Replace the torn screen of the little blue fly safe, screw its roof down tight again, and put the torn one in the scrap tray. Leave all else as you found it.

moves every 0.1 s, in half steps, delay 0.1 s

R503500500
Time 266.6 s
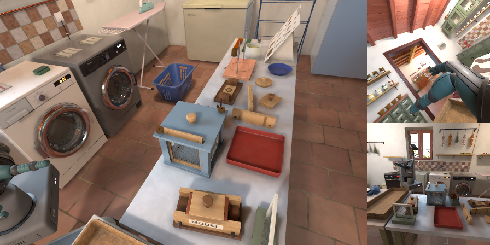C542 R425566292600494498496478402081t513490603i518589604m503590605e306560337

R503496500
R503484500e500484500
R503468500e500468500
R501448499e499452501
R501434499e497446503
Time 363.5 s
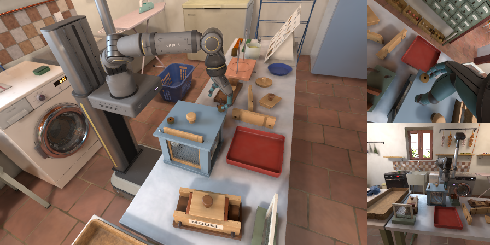C542 R520608395470592525569539440055t513507605i520577605m505573606e437559414

R510534493461498451500e435458505
R507536499472498466500i500499500e460472508
R504528501
R503516500493500490500
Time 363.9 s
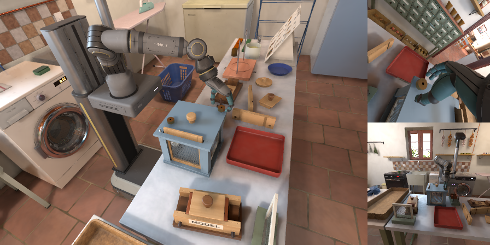C542 R522613393496600503576505435051t513507605i520571605m505571605e426552414

R500506500
hold
R499500499500500500500
hold
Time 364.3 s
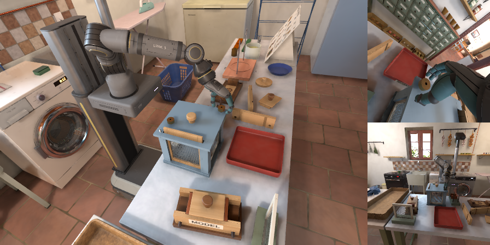C542 R523615393500600500576500435051t513507605i520571605m505571605e425551414

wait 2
Rt500504500i500495500m500495500
hold
Rt500504500i500495500
Rt499504500i500495500m500495500
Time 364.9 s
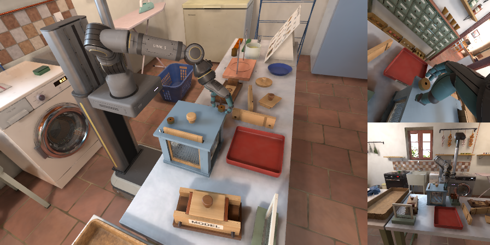C542 R523615393500600500576500435045t513510605i520568605m505567605e425551414

Rt499504500i500495500m500495500
Rt500504500i500495500
Rt500504500i500495500m500495500
Rt500505500i500495500m500496500
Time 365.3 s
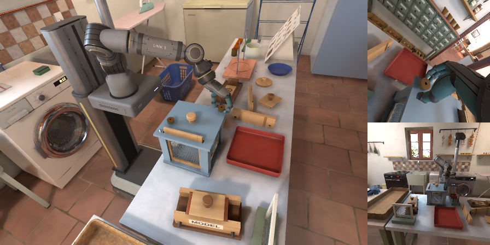C542 R522615393500600500576500435036t513514605i520562605m505562605e425551414

Rt500505500i500495500m500496500
Rt500505500i500495500m500495500
Rt500505500i500499500
R500500500t500505500m500495500
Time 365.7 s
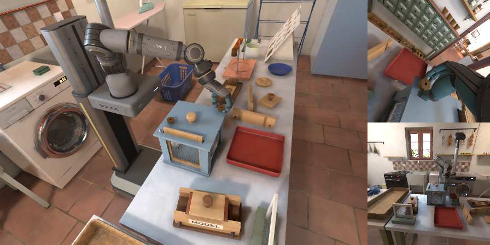C542 R523615393500600500576500435026t513519605i520557606m505557605e425551414

Rt500505500i500501500m500495500
Rt500502499i500497499m500499499
Rt500507498i499494499m500498499
Rt501512496i499492498m500495497
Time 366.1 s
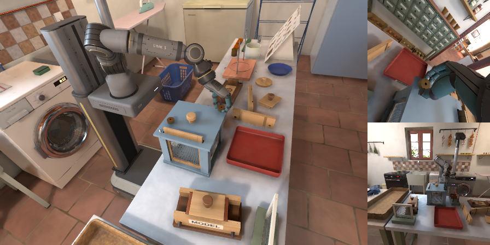C542 R523615393500600500576500435022t513522605i520557605m505555605e425551414

Rt501514496i499492498
Rt501511497
Rt501508498i499494499m500496499
hold
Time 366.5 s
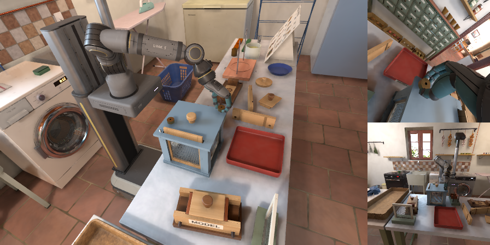C542 R523615393500600500576500435020t512523604i520556605m505554605e425551414

hold
R500490500t501509498
R500482500
R500470500
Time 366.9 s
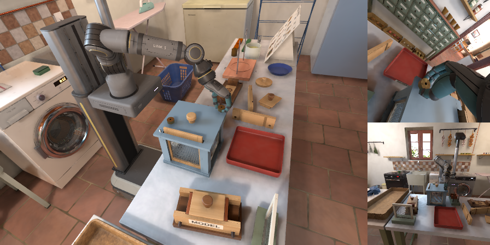C542 R523615393500600500576500435020t512523604i520556606m505554605e425551414

R500464500
R500470500
hold
Rt502510497i499493498m500495498
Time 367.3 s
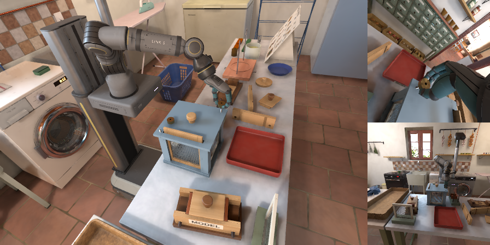C542 R523610393500600500576500435020t512523604i520556606m505554605e424550415

Rt502512497
Rt502513497i499492498m500494498
hold
R496500493
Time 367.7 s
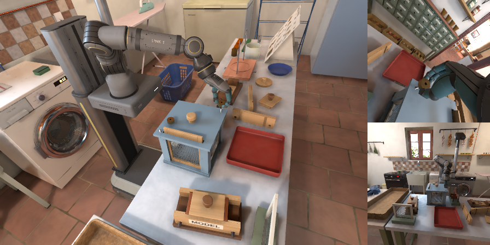C542 R523610393500600500576500435020t513523604i520556606m505554605e424549415

R485500481
R472500466
R458500454e463504488
R454508450
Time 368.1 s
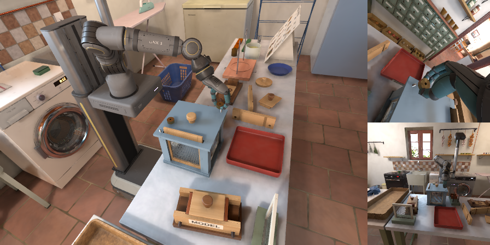C542 R520610390500600500576500435020t513523605i520556606m505554605e423549415

R455524454
R467534466
R481538480
R492530491
